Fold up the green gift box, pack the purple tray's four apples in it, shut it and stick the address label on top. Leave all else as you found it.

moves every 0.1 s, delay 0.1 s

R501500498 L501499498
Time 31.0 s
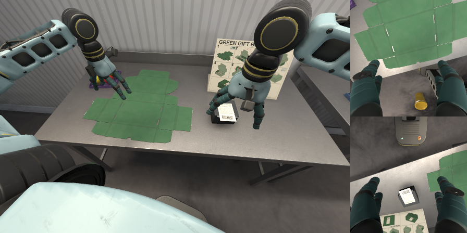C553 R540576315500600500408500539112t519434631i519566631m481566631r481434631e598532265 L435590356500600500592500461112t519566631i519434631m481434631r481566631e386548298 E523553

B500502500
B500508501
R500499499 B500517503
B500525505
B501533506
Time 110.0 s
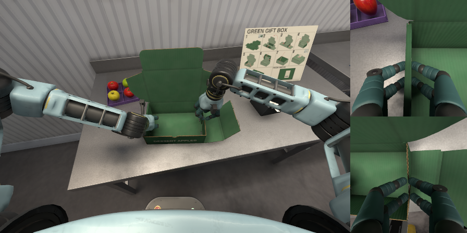C554 R532611339487599506599513502002t519489627i519507627m481510627r481492627e600565291 L466632342499581559600500502003t518511626i519492625m481491625r481511626e404544300 E500554

R551481492494499535500t500496503i500507503m500505503r500493503 Li500518490
R559492495499501532500t500495503i500508503m500505503r500493503
R565503499503503526500i500503502m500503502r500498502
R569513504506504520500t500498501i500504502m500503502r500496502
R565525509507504516500
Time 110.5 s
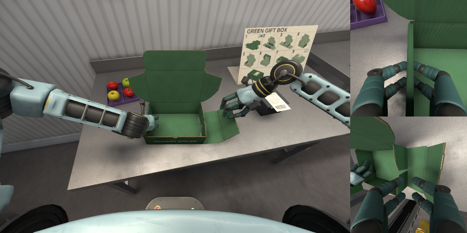C554 R553608337448585504585552501015t519484631i519515630m481515630r481486630e617563270 L466632342499581559600500501003t518511626i519492625m481491625r481511626e403544300 E500554

R555536515506504514500r500498501
R534544517503503515500t500495500i500506500m500506500r500494500 Lt500490495
R510548515500500517500
R484544510498498519500t500490500i500510500m500510500r500490500
R464534504496496522500
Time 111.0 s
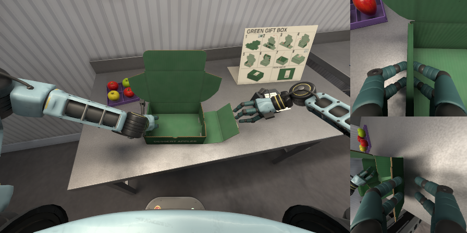C554 R570624344428569510569572501026t519479631i519521631m481521631r481479631e619567263 L466632342499581559600500501003t518511626i519492625m481491625r481511626e403544300 E500554

R453521501497496525500t500490500i500510500m500510500r500490500
R451510499498498528500t500493500i500508500m500508500r500492500
R456502498500500526500t500491500i500510500m500510500r500489500
R465495498500502522500t500492500i500509500m500509500r500488500
R469489498501504517500t500492500i500509500m500509500r500486500e496510498
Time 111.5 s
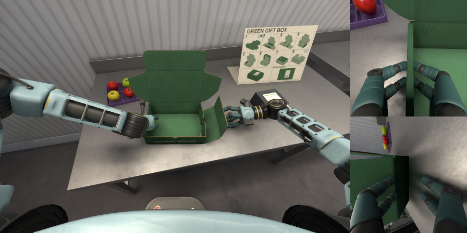C554 R551630344407537505537593500053t519465631i519534631m481534631r481466631e610581270 L466632342499581559600500501003t518511626i519492625m481491625r481511626e403544300 E500554

R467484498502506513500r500488500e501506493 Lm500518491
R467480498503509504500t500495500i500506500m500505500r500488499
R468478497504512490500
R470479496506514477500 Lt501489495
R470481495507515468500i500501500r500498500
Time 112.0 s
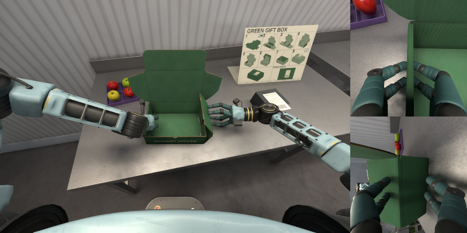C554 R536622344409535520536593500070t519457631i519543631m481543631r481451630e614579265 L466632342499581559600500501003t518511626i519492625m481491625r481511626e403544300 E500554

R467484495508512464500t500499500i500501500m500502500
R461487496506507463500r500501501
R466491500504504469500m500501500r500502501
R480496503503502480500r500503501
Rr500504501
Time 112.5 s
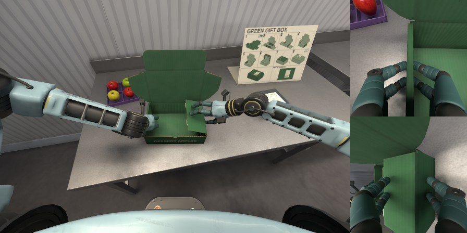C554 R524618343437571533575566501072t519456631i519544631m481549631r481452631e614568274 L466632342499581559600500501003t519511626i519492625m481492625r481511626e404544300 E500554

Rm500495500 Li500518490
Rm500493500r500503500
Rr500503500
R499502500499501497500t500502500i500498500m500498501r500505500
R498505499500501491500t500504500i500494500m500492501r500506500
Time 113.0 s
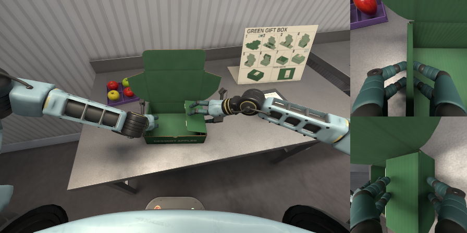C554 R524618343439572533577564502072t519456631i519544631m481549630r481454631e613568274 L466632342499581559600500502003t519511626i519492625m481492625r481511626e403544300 E500554

R498508499500501486500t500506500i500490500m500488501r500509500
R498510499500501483500t500506500i500491500m500487501r500510500
R498510500500501483500i500493500m500489500
R498510500500501484500m500492500
R498510500500500485500
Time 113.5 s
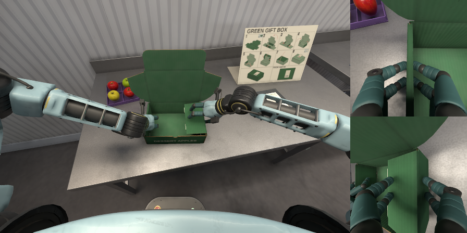C554 R524622343458584534590545501055t519463631i519534631m481540631r481460631e609568281 L466632342499581559600500502003t519511626i519492625m481492625r481511626e404544300 E500554

R499509499500501487500i500498500 Lt500489494
R499508499501501489500
R500507499502501490500t500507499i500492499m500491499r500509499
R501506499502501491500m500491499r500509499
R501505499502501491500t500507499i500493499m500491499r500508499
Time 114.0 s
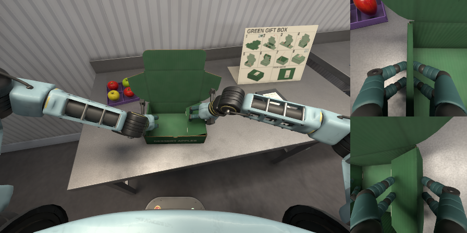C554 R524625343473589537596529501045t519469630i519530631m481534631r481466631e605569285 L466632342499581559600500502003t519511626i519492625m481492625r481511626e404544300 E500554

R501505499502501491500
R501505499503500492500i500495499r500507499
R501505499503500493500t500502500i500494499m500494499r500508499
R501504499503501493500t500507499i500489498m500489498r500513498
R502504499504501493500t500508499i500488498m500488498r500514498
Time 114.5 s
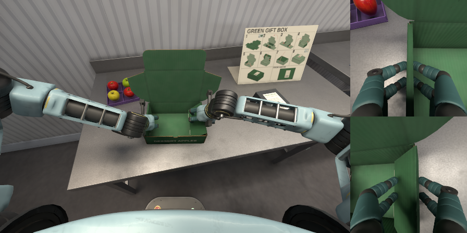C554 R525626343484590541599517501034t519474630i519525630m481527630r481471630e602569288 L466632342499581559600500502003t519511626i519492625m481492625r481511626e404544300 E500554

R502505499504501493500t500509499i500487497m500487498r500514497
R502507498507500491500t500506499i500488497m500488498r500512497
R503511497510500488500t500504499i500489496m500489497r500511497e492503506
R503512496513501489500t500503499i500490496m500490497r500511497
R503513496513501493500t500503499i500489496m500491497r500511497
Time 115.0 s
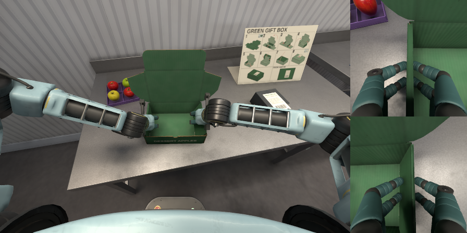C554 R527629343496587550600504501017t519483628i519517628m481518628r481480629e601570289 L466632342499581559600500502003t519511626i519492625m481492625r481511626e404544300 E500554

R502511497510500497500t500503499m500491498r500512497 Li501517491
R501509497t500503499i500490497m500492498r500512497
Rt500503499i500489496m500492497r500512496
Rt500503499i500489496m500491497r500512496
Rt500504498i500488495m500490496r500512495 Li501517491
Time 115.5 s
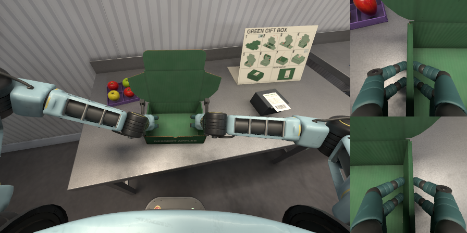C554 R528631342499580559600500500011t519486627i519513627m481514627r481484628e600572289 L466632342499581559600500501003t519511626i519492625m481492625r481511626e404544300 E500554

R500505499t500504498i500487494r500513495 Li501517491
Rt500505498i500486494m500489495r500514495 Li501517491m501517491
R499505498i500486494m500488495r500515495 Lt499489495i501517491m501517491
R499506498t500506498i500485494m500487495r500515494 Li501517491m501517491
R499507498i500484492m500487494r500516493 Li501517491m501517491
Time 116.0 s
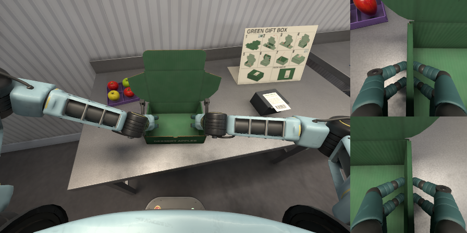C554 R528631342500580559600500500008t519487627i519512627m481512627r481486627e600572289 L466632342499581559600500501003t518511626i519492625m481492625r481511626e404544300 E500554

Rt500507497i500483492m500486494r500517493 Li501517491m501517491
Rt500507497i500483491m500485493r500517492 Lm501517490r501477486
Rt500508497i500482491m500484493r500517492 Li501517491m501517491
Rt500508496i500481490m500484492r500518491 Li501517491m501517491
R498506498t500509496m500483492r500519491 Li501517491m501517491
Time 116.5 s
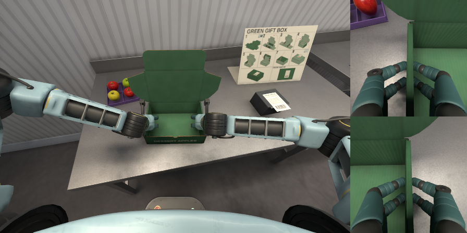C554 R528631343500580560600500500006t519488627i519511626m481511626r481487627e600572289 L466632342499581559600500502003t518511626i519492625m481492625r481511626e404544300 E500554

Rt500510495i500480489m500482491r500520490 Li501517491m501517491
Ri500479488m500481490r500520489 Li501517491m501517491
R498507498t500510495i500478488m500480490r500521489 Li501517491m501517491
R498508497500499500500t500511495i500477487m500480489r500521488 L500507498501500500500i501517491m501517491
R498510497502499500500m500479489r500522487 L501509498502500500500i501517491m501517491
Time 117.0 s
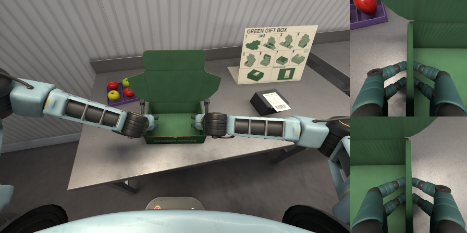C554 R528631343500580560600500500005t519489626i519510626m481510626r481489627e600572289 L466632342499581559600500502003t518511626i519492625m481492625r481511626e404544300 E500554

R498511497502499500500 L502511498503500500500t501490496i500519489m500518490r500478488
R498513497502499500500m500480489 L502512498503500500500
Rr500521488 L502512498
hold
L502512498
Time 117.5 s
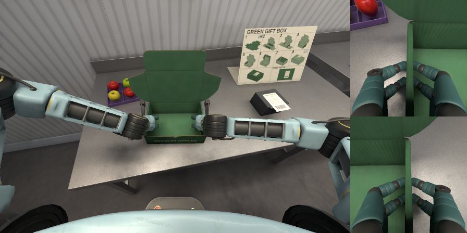C554 R529632343500579561600500501003t519490626i519509626m481510625r481490626e601573289 L466632343499579561600499502003t519511626i519491625m481491625r481510626e404545302 E500554

R497512497
hold
Rt500507496i500481490m500484492r500516491 Lt500493497i500516491m500516492r500482490
R498510497500499499500t500503499i500487494m500489496r500511495 L502509498501500503500t500497499i500510495m500510496r500487494
R499508497499499497500t499500500i500491496m500494498r500506497 L502508498500500504500t500501500i500506497m500506498r500492497
R499511497501499497500t500498501i500494498m500497499r500503499 L501511498502500504500t500502501i500503499m500503499r500495498
R499514497504499498500t500497501i500496499m500499500r500502499 L501514498505500502500t500504501i500502500m500501500r500497499
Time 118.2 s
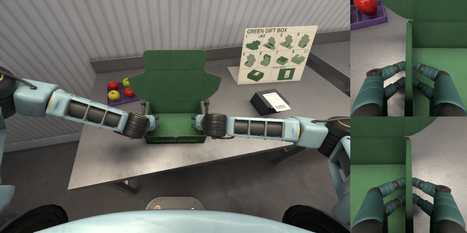C554 R529632343501580560600498501005t519489626i519510626m481510626r481490626e600573289 L466632342498580559600501501006t519512626i519490626m481490626r481511626e405545301 E500554

R499516496505500500500t500497501i500497500m500500501r500501500 L501515497506500502500t500504502i500500501m500499501r500498500
R499517497505500500500t500497501i500498500m500501501r500499501 L501515497m500499501r500499500
R500515497t500497501i500498500m500501501r500498501 L500515498506500502500t500497500i500506498m500506499r500494499
Rt500505500i500491498m500494499r500505499 Lt500494499i500508498r500493499
R501513498507500499500 Lr500494499
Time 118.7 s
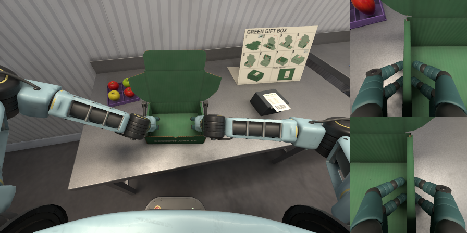C554 R529633342501580559600498501012t519485628i519513628m481514628r481488627e600573290 L467633342498580559600502500010t519514628i519487627m481488627r481510627e406546302 E500554

Rr500505499 L499514499507499501500t500498500i500507498r500495499
hold
Lm500505498
hold
Ri500494498m500496499r500502500 Lm500505499r500496499
Rt500501500i500498500m500499500r500501500 Lt500502501i500503500m500502500r500499500
Rt500499500i500501500m500501500r500499500 L500514500t500509502i500494502m500493502r500509502
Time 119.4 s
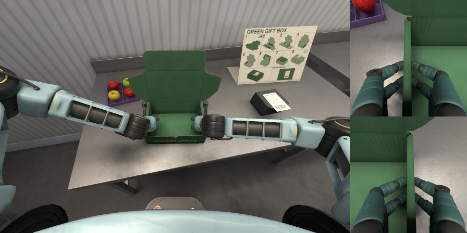C554 R529633342502581559600497501006t519490628i519513629m481513628r481490627e600573290 L467633342498581559600501501007t519511628i519488628m481488628r481510628e406546302 E500554

Rt500496500i500503500m500503500r500497500 Lt500513503i500489503m500489503r500514503
R500513500t500499500i500500499m500500499r500499500 L500513500508499503500t500511503i500488503m500488503r500514503
Rt500498500i500501500m500501500r500498500
R500513500508500498500t500492501i500507501m500507501r500493501 L500513500t500504500i500495500r500505500
Rt500489502i500510501m500511502r500490502 L501513500508499504500m500498500r500503500
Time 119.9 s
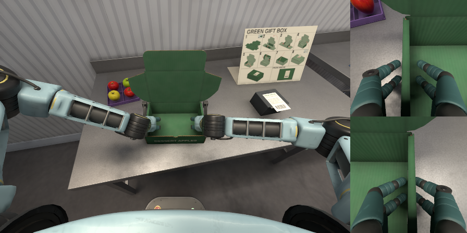C554 R528633342501581559600498502012t519487628i519516629m481515628r481488628e600573290 L467634342499581559600502500033t519524631i519476632m481476631r481524631e406546302 E500554

R499513500508501497500t500490502i500509501r500489502
Rt500494502i500505501r500492502
Rt500496501m500502501r500495502
Rt500498501i500501501m500501501r500497501 L499513501508498503500
Rr500495502
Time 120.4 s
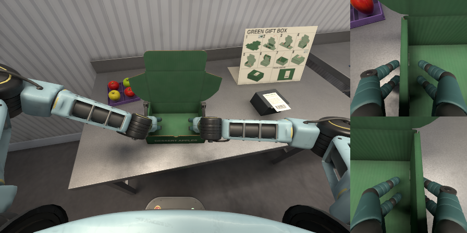C554 R527634342503579562600495502034t519475631i519525631m481526631r481478629e599575291 L468633342498581559600503500036t519526631i519474631m481474631r481526631e408546303 E500554

hold
Rr500494503
Rr500493503 L499513502
Rr500493504 L498512502
R504510502r500492504 L497511502506500502500
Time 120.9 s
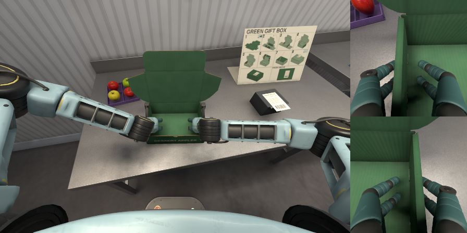C554 R527634342504578562600495500035t519474631i519526631m481526631r481477630e597575291 L469634342495579561600505501036t519526631i519474631m481474631r481524629e409547304 E500554

L498511502r500503502
Rr500491503 L498512503r500503503
R503511502r500490503 L498512503
Rr500489503 Lr500504503
Rr500488503 L497512503502500502500m500499500r500505504
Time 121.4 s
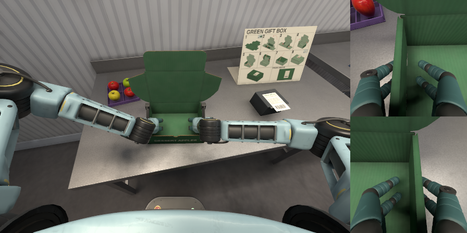C554 R527634342504577563600495500035t519474631i519526631m481526631r481477631e598575292 L469634342496578563600505501036t519526631i519474631m481474631r481523629e410548305 E500554

Lr500506504
Rr500488503 L497512503r500507504
Rr500489502 Lr500508504
R504506502498499500500r500490502 L496506503500499502500t500499500i500502500m500503499r500503503
R506484502488499502500r500491502 L494484503489499499500i500501500m500501499r500506503
R506461502476499504500t500501500i500499500m500499500r500498501 L492461502477499495500t500498500i500501500m500501500r500503502e479464483
R504445498467498507500t500508498i500488497m500488497r500515496 L495445498468500492500t500493498i500512497m500512497r500488497
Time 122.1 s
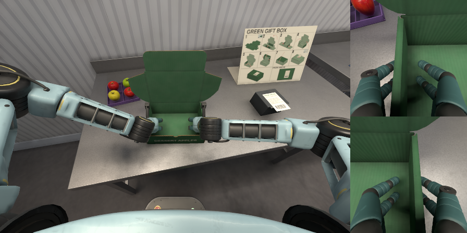C554 R527633342503580559600496500035t519474631i519526631m481526631r481470632e598574291 L468633341495581559600505502035t519526631i519475631m481475631r481525631e408546303 E500554

R500445490462498509500t500516495i500476492m500476492r500530490 L499444489463501489500t500485495i500523492m500524492r500474490
R495455483461496514500t500504500i500496500m500496500r500507499 L506455483462503484500t500497501i500504501m500503501r500494500
R492467483465496518500t500501502i500501502m500501502r500501501 L510467484465504479500t500500502i500499503m500499503r500501502
R492482488476497516500t500498502i500503502m500500501r500498502 L510482489476503483500t500501503m500494503r500508504
R495494494487498510500t500507498i500488496m500484495r500513496 L506494494488502490500t500496499i500506498m500510497r500494498
